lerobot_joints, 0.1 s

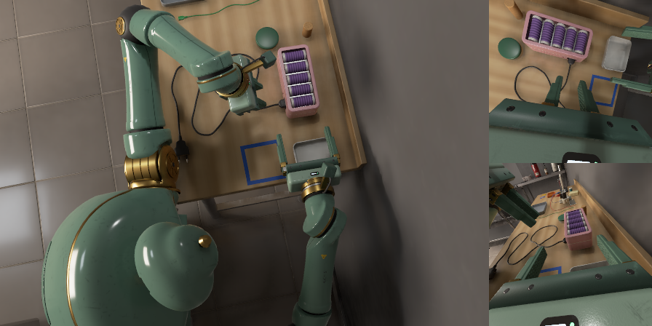R joints 109 -10 -60 79 -103 56 -32, 533 286 940, -10 95 -30, 99 11 0, 97. L joints 48 104 32 126 -112 131 2, 437 378 970, 41 5 -91, 13 -99 0, 30. Torso joints 35. Camera 386 -6 2154, 1 19 -98, 100 -6 0
{"right_j1.pos": 109.4, "right_j2.pos": -9.8, "right_j3.pos": -60.3, "right_j4.pos": 78.8, "right_j5.pos": -102.8, "right_j6.pos": 55.5, "right_j7.pos": -31.7, "right_grip.pos": 88, "left_j1.pos": 48.2, "left_j2.pos": 104.3, "left_j3.pos": 31.6, "left_j4.pos": 126.0, "left_j5.pos": -112.2, "left_j6.pos": 131.1, "left_j7.pos": 2.2, "left_grip.pos": 28, "t1.pos": 34.9}

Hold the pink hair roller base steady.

{"right_j1.pos": 110.5, "right_j2.pos": -9.5, "right_j3.pos": -61.4, "right_j4.pos": 79.7, "right_j5.pos": -102.6, "right_j6.pos": 54.4, "right_j7.pos": -30.5, "right_grip.pos": 88, "left_j1.pos": 52.4, "left_j2.pos": 103.3, "left_j3.pos": 29.2, "left_j4.pos": 127.2, "left_j5.pos": -112.8, "left_j6.pos": 132.4, "left_j7.pos": 1.7, "left_grip.pos": 28, "t1.pos": 23.1}
